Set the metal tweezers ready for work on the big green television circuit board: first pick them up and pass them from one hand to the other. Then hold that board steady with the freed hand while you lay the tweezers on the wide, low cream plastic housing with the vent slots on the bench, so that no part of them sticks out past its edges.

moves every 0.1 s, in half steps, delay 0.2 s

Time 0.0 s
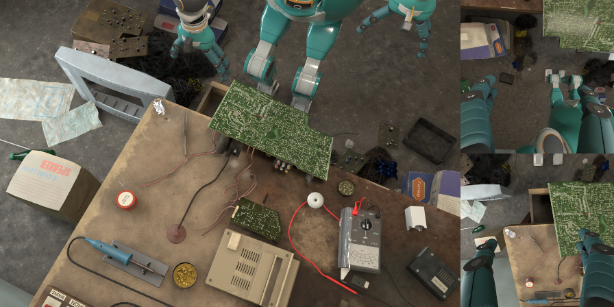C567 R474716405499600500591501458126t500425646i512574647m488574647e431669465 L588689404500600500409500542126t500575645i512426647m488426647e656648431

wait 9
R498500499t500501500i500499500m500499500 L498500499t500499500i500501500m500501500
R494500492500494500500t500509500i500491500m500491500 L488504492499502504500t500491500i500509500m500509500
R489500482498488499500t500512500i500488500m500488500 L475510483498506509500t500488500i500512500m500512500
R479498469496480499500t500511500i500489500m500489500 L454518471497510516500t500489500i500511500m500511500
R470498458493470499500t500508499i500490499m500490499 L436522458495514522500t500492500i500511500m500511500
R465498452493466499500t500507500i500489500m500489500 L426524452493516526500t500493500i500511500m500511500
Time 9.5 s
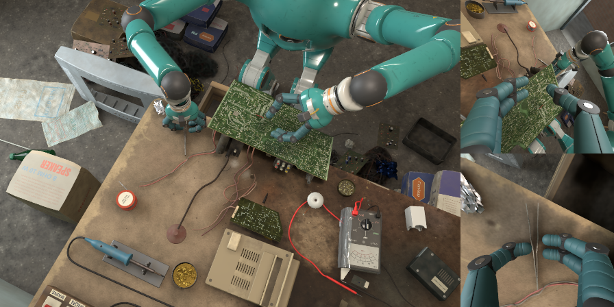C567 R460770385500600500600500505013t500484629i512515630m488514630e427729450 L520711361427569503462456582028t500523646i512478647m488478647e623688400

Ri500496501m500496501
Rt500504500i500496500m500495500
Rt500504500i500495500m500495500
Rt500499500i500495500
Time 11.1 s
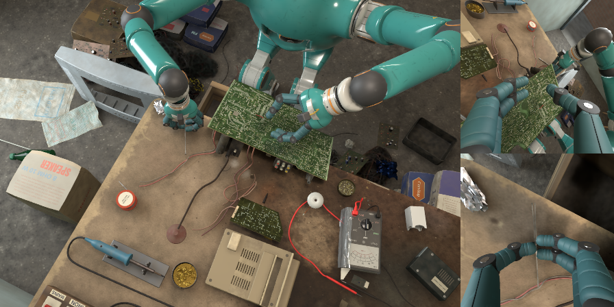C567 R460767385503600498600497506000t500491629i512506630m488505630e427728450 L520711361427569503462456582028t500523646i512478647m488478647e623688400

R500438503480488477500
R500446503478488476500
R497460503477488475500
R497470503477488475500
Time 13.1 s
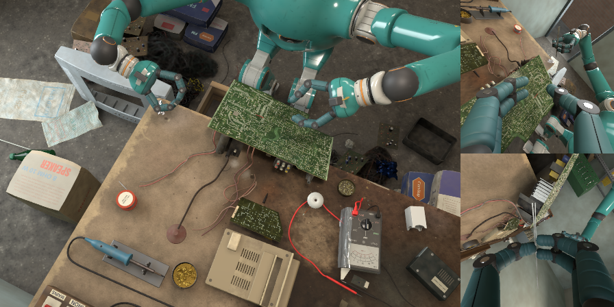C567 R461732387584531455554454570000t500491629i512506630m488505630e412745480 L535711372416554509480455587028t500523646i512478647m488478647e644700402

R500482500477488475500e518558476 L537498524497508513500
R500484500478488476500e526564467 L534500524498508511500
R500486500478488476500e530562462 L527500518499506507500
R500486500479490479500e531556464 L516500512499504504500
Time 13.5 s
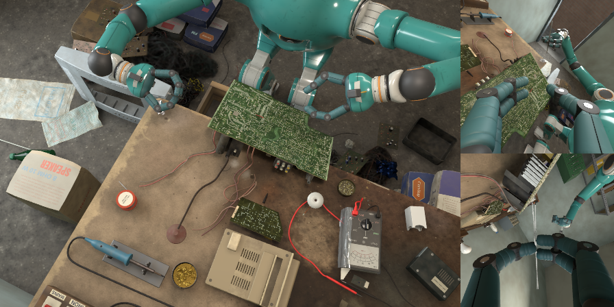C567 R461727387591506459539459582000t500491629i512506630m488505630e414756477 L543711377412545513490455589028t500523646i512478647m488478647e654711404

R500488500485492484500e527542468
R500492500491494489500e520524477 L502500501
R500496500e510512488
Re503504497
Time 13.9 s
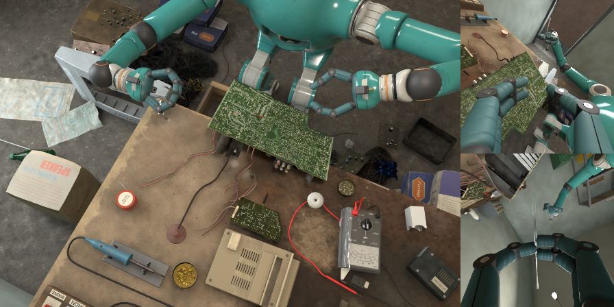C567 R461724387593488466528465590000t500491629i512506630m488505630e421768470 L546711380411543515494456589028t500523646i512478647m488478647e658716405

R502500501500500500500
hold
R500500500
L500500500499500502500
L498500499
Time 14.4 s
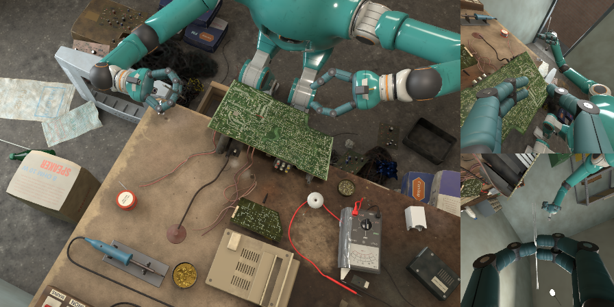C567 R461723387593486467527466590000t500491629i512506630m488505630e422769469 L547711380411543515494456589028t500523646i512478647m488478647e658716405

L498498496496500502500
L497498492495500503500
L495498490492498503500
L495498490490498505500
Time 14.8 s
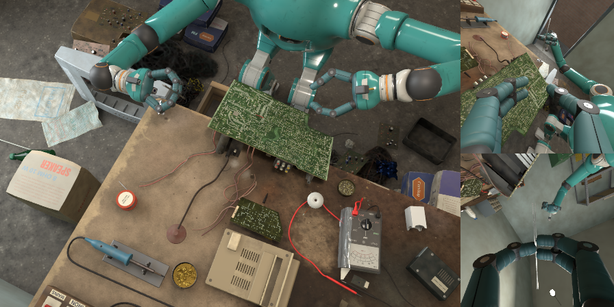C567 R461724387593486467527466590000t500491629i512506630m488505630e422769469 L546710379410542514495458590028t500523646i512478647m488478647e658716405

L494494489488498505500
L493494486485498505500
L492494485483498507500
L492492482482496508500
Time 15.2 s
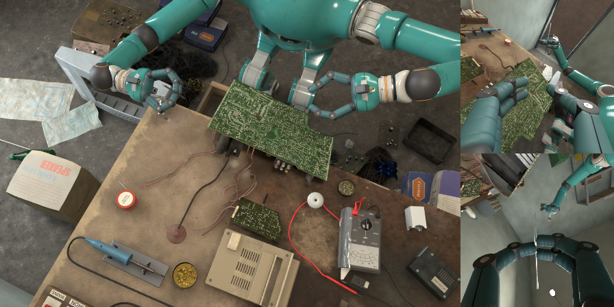C567 R461724387593486467527466590000t500491629i512506630m488505630e422769469 L545709376409540510495465594028t500523646i512478647m488478647e658716405

L493490481481496507500
L491488479478496507500
L490488478477496509500
L491486479475496510500
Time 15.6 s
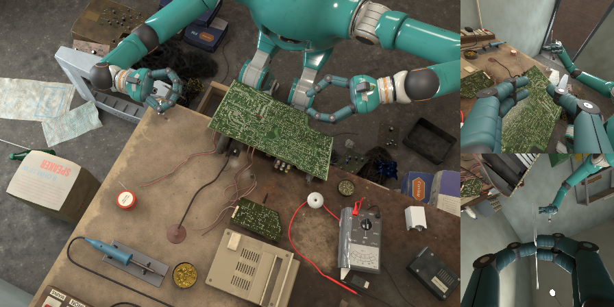C567 R461724387593486467527466590000t500491629i512506630m488505630e422769469 L543707372406535502494478597028t500523646i512478647m488478647e658716405

L493484478474496509500
L494482476471494509500
L492480475470494511500
L494478476470494511500
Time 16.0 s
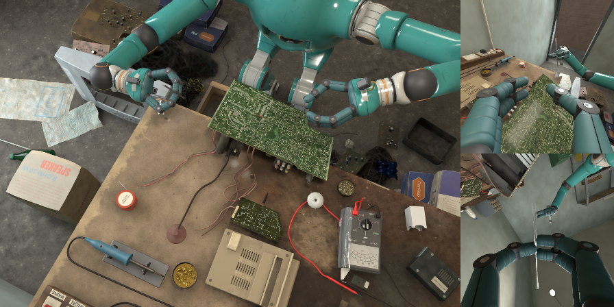C567 R461724387593486467527466590000t500491629i512506630m488505630e422769469 L541704367404528493492498600028t500523646i512478647m488478647e658716405

L494476476468494509500
L497472479467494508500
L497470479465492510500
L499470480464492511500
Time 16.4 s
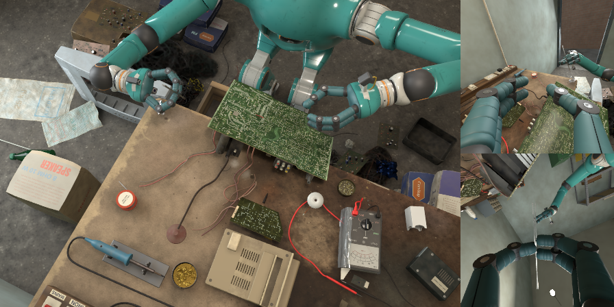C567 R461724387593486467527466590000t500491629i512506630m488505630e422769469 L540698362403517483486521597028t500523646i512478647m488478647e658716405

L500470482467492511500
L503468481468492509500
Ri500496498m500495497 L502470483470492511500
L499474480477494512500e498494499
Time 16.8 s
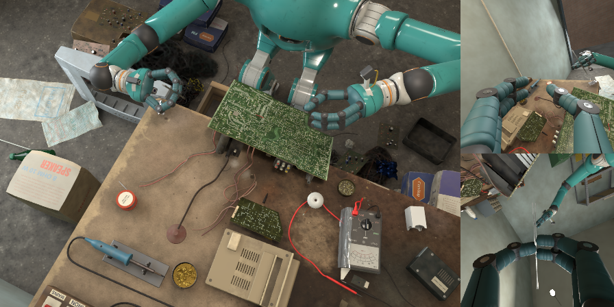C567 R461724387593486467527466590000t500491629i512506630m488505630e422769469 L539691357404504474478544587028t500523646i512478647m488478647e658716405

L496484478488498514500e493486499
L487496475501502514500e484476497
L471510475515508513500e473486485
L450520475528514511500e459510462
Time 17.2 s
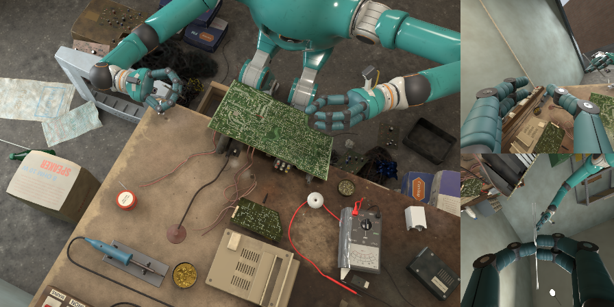C567 R461723387593486467527466590000t500490629i512506630m488505630e422769469 L539686353405491472471553580028t500523646i512478647m488478647e657714405

L426536476543522511500e442580399
Re500500500 L397544482558532513500e421584384
L371556484573538513500e388572401
Re502494501 L353570487587544512500e384582365
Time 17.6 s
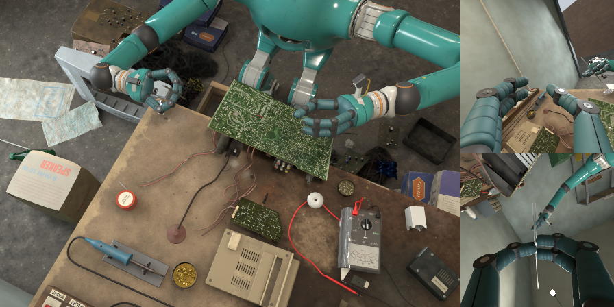C567 R461724387593486467527466590000t500490629i512506630m488505630e422769469 L532688352403492477476547585028t500523646i512478647m488478647e653713401

L344582500593546506500e363566408
Re500504500 L348580517584542498500e382554385
L388542541543530493500e406496469
L422516554525524490500e449470440
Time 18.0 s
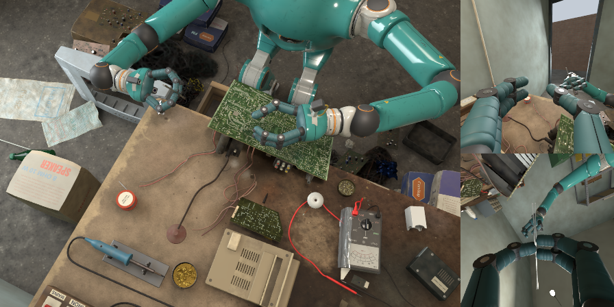C567 R461724387593486467527466590000t500491629i512506630m488505630e422769469 L504700354400496502501500600028t500523646i512478647m488478647e633719387

Re502498504 L426518552520520489500e452474440
Re499502502 L428528544517518486500e455470442
Re503502497 L439514543515516486500e462460446
Re510498498 L446512541512514486500e465460446
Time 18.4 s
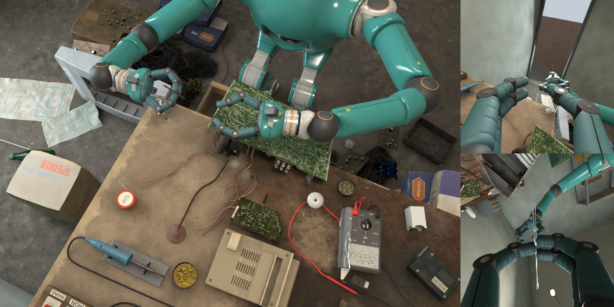C567 R461724387593486467527466590000t500490629i512506630m488505630e422769469 L486705366402503519518481596028t500523646i512478647m488478647e614719382

Re514492499 L446506535509518487500e453462444
Re516496500 L438510523507524485500e436468440
Re514496499 L431506512506528484500e423466439
Re514496499 L425506517507530482500e414484434
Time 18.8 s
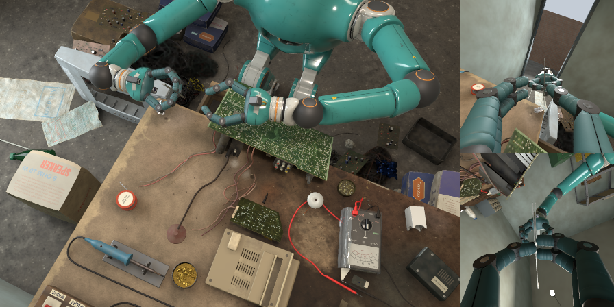C567 R461723387593486467527466590000t500490629i512506630m488505630e420769469 L481709376402506519517471594028t500523646i512478647m488478647e610713383

Re514496499 L423502507e407482433
Re514496499 L423502500503532484500e402504426
Re514496499 L422502502e401508425
Re514496499 L421500503e401510425
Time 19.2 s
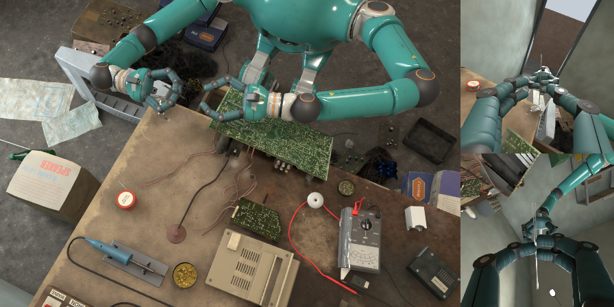C567 R461724387593486467527466590000t500490629i512506630m488505630e420770469 L480710379402507519516469594028t500523646i512478647m488478647e610713383

Re514496499 Le401510425
Re514496499 L421502503e401510425
Re514496499 Le401510425
Re514496499 Le401510425
Re514496499 Le401510425
Re514496499 Le401510425
Re514496499
Re514496499
R503500500 L507498498500500500500
R511500496499498502500 L520492496
R517498496499496502500e513508482 L524490497
R520498496499496502500e517512477 L514494499
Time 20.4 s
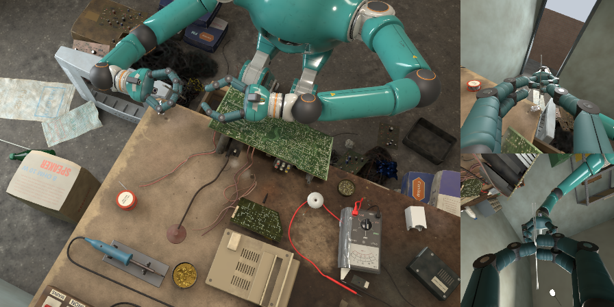C567 R462724387593486467527466590000t500490629i512506630m488505630e420770469 L482709378402507519516469594028t500523646i512478647m488478647e611713383

R525498492499494502500
R539498489497492503500
R550496485497492503500
R556496485497490503500
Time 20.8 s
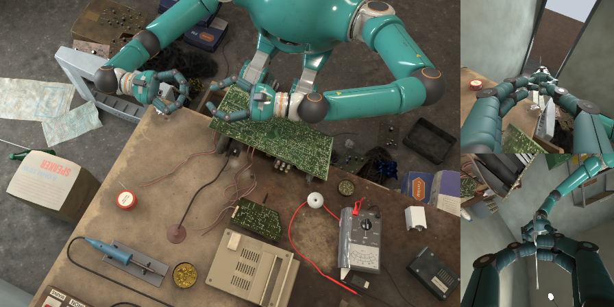C567 R467723385595487471523467592000t500490629i512506630m488505630e423771464 L484708378402507519516469594028t500523646i512478647m488478647e614712384

R554496486496490505500
R549496486497492503500
R540496490499496502500
R533498492t500504499e505496488
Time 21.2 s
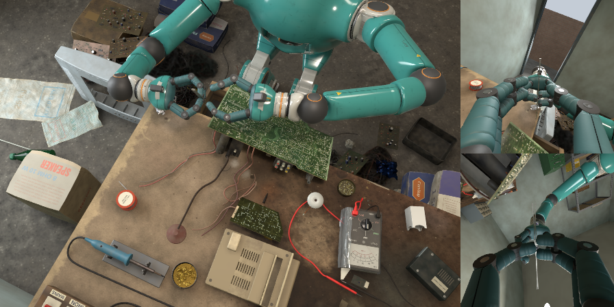C567 R479722382597489479517471594000t500490629i512506630m488505630e428771457 L484708378402507519516469594028t500523646i512478647m488478647e614712384

R526498494
R517498496
R510498498
hold
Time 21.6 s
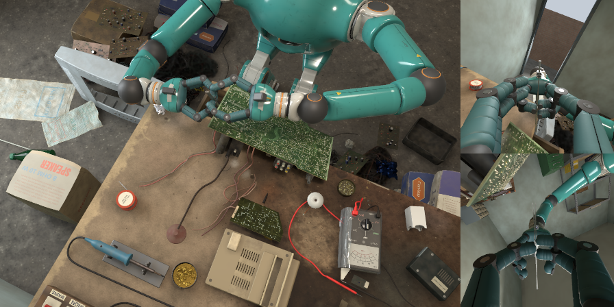C567 R486722381597490480516471594000t500490629i512506630m488504630e430770454 L484708378402507519516469594028t500523646i512478647m488478647e614712384

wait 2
L501500498
Lt500496500i500504500m500504500
Lt500495500i500505500m500505500
Lt500495500i500505500m500505500
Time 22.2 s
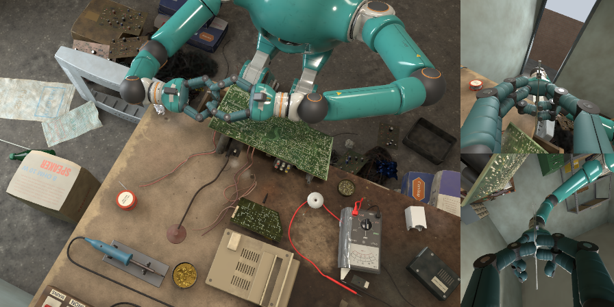C567 R487721381597490480517471594000t500490629i512506630m488504630e430770453 L484708378402507519516469594028t500523646i512478647m488478647e614712384

Lt500495500i500505500m500505500
Lt500495500i500505500m500505500
Lt500495500i500505500m500505500
Lt500495500i500505500m500505500
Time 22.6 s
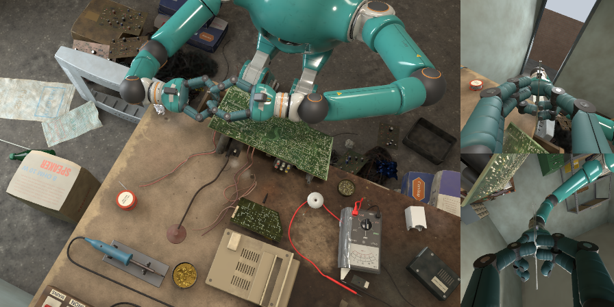C567 R487722381597490480517471594000t500490629i512506630m488504630e430770453 L484708378402507519516469594018t500518646i512483647m488483647e614712384

Lt500495500i500505500m500505500
Lt500495500i500505500m500505500
Lt500495500i500505500m500505500
Lt500495500i500505500m500505500
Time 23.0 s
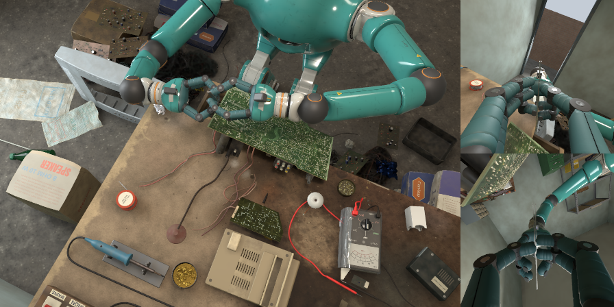C567 R487722381597490480517471594000t500490629i512506630m488504630e430770453 L484708378402507519516469594006t500512646i512489647m488489647e614712384

Lt500498499i500502499m500502499
Lt500494497i500504498m500504498
Lt500490494i500507496m500506496
hold
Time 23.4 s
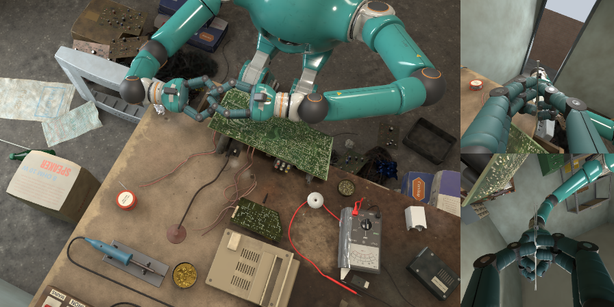C567 R487722381597490480517471594000t500490630i512506630m488504630e430770453 L484708378402507519516469594000t500509646i512492647m488493647e614712384

Rt500503498i500497498m500497498 Lt500489495i500508496m500507497
Rt500501499i500499499m500499499 Lt500490496i500508497
Rt500499500i500501500m500501500
Rt500498500i500502500m500502500
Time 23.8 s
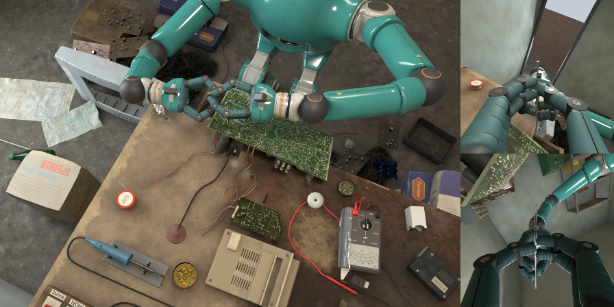C567 R487722381597490480517471594000t500490630i512506630m488504630e430770453 L484708378402507519516469594000t500508645i512493646m488494646e614712384

Rt500497500i500503500m500503500
Rt500496500i500505500m500505500
Rt500492500i500508500m500510500
Rt500494500
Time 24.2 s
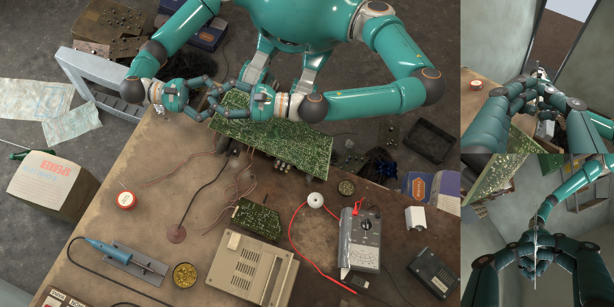C567 R487721381597490480517471594002t500488630i512508630m488506630e430770453 L484708378402507519516469594000t500507645i512493646m488494646e614712384

Rt500498499
hold
Rt500499500i500503500m500504500
R494502500t500494501i500507500m500507500 L506500500
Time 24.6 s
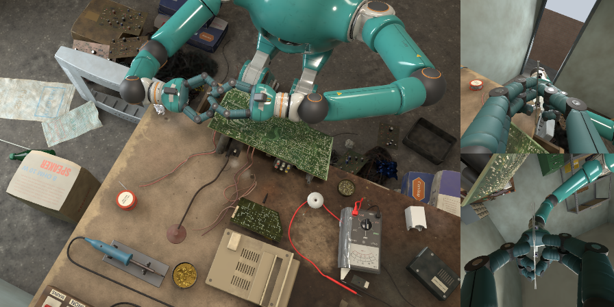C567 R487721381597490480517471594017t500481630i512515630m488515630e430770453 L484708378402507519516469594000t500507645i512493646m488493646e614712384

R487502502m500507500 L511498499
R478502504t500495500 L520498496498498499500
R467502508502500501500 L529500494498496496500
R451504511504500501500 L545500491498492493500
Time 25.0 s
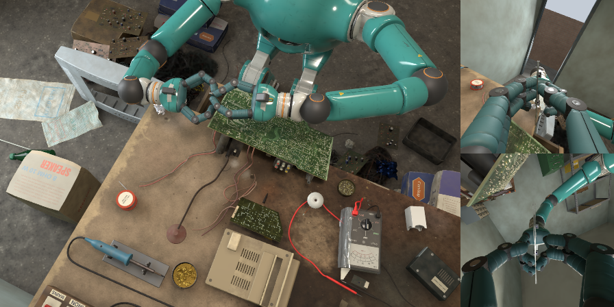C567 R485722381597490480516471594027t500477630i512521630m488522630e430770454 L486708378402507519516469594000t500507645i512493646m488493646e615712384

R439506513504502501500 L556500490495488490500
R430508517507502501500e476488527 L564502487493484486500
R432510518510504501500e474486530 L568506485493480483500
R446516520513504500500e477492533 L568506485490478481500
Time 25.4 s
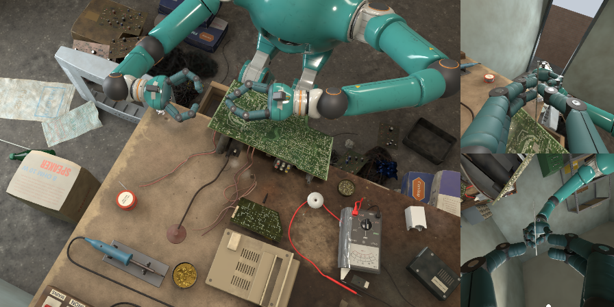C567 R473723384597491479518468593030t500476629i512523631m488523630e427769457 L497709375402514511507471596000t500507645i512493646m488493646e624709388

R465520520517506502500 L570506486490476481500
R483522520520508504500 L570506486491476479500
R501524520523508504500 L568506485491476479500e546482545
R511528520524510502500 L567506484491476479500
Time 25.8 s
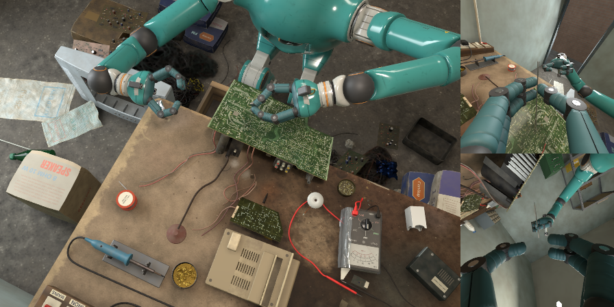C567 R462727388596495473522458588030t500476629i512523631m488523630e422768464 L512711371404527493487478597000t500507645i512493646m488493646e637701398

R517532520526510504500 L570506483491476479500
R519532521527510502500 L570504483490474481500
R519532521527510502500 L570506483490474481500
R519532521526510504500 L567506484491476479500
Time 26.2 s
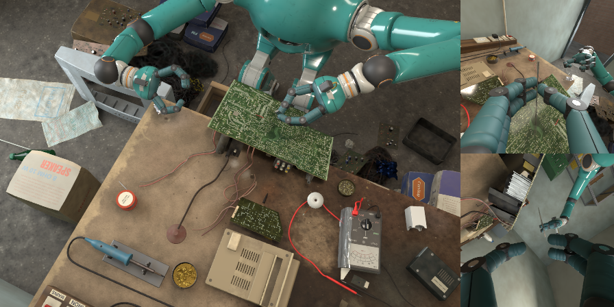C567 R465733392594503466529443576030t500476629i512523631m488523630e418769475 L528713367412540473466488593000t500507645i512493646m488493646e647700407

R520530520527510505500 L566506485490478481500
R520530520527510502500e483478544 L558504484487484484500
R524532518526510504500 L546502484488490490500
R527532518526510504500 L531498485487500494500
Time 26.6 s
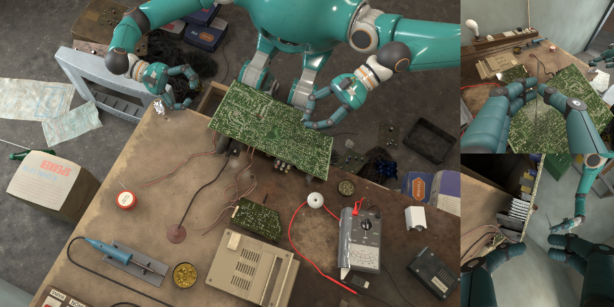C567 R469741397591513460537429560030t500476629i512523631m488523630e414768485 L543715363424548456450501587000t500507645i512493646m488493646e655706410

R529532515524510502500 L520494486484510500500
R531532513524508502500 L510490485482516506500
R529530512521508503500 L502490486481522507500
R526526509519508503500 L499488486479524509500
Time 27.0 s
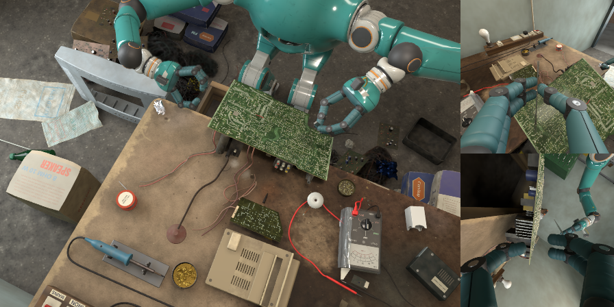C567 R475748400587523457542420542030t500476629i512523631m488523630e411763493 L549714360424544452452512587000t500507645i512493646m488493646e658721403

R523520510514506502500 L497488485481524510500
R516514506510504501500 L497488485481526510500
R509510505507502501500 L496488486481526510500
L496488486481526510500
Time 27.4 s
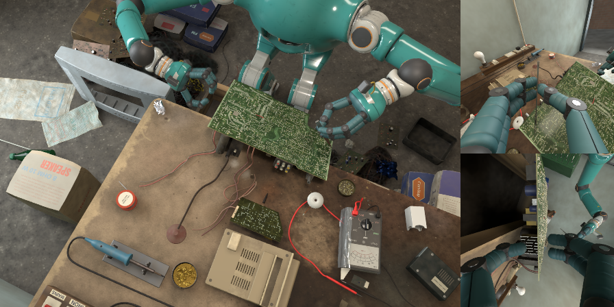C567 R481753403584530456546416529030t500476629i512523631m488523630e410759496 L548711357413532462468523592000t500507645i512493646m488493646e656737396

L497488485481524507500
L497492482482522506500
L496498478482522503500
L496508470481518497500
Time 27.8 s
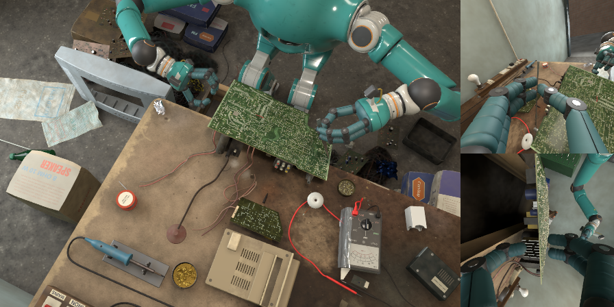C567 R482754403584532456546416527030t500476629i512523631m488523630e410758497 L547708354406522475484535592000t500507645i512493646m488493646e651747392

L494518464482514490500
L494530455484508481500i500509496
L493538449487504475500
L493544447485500471500
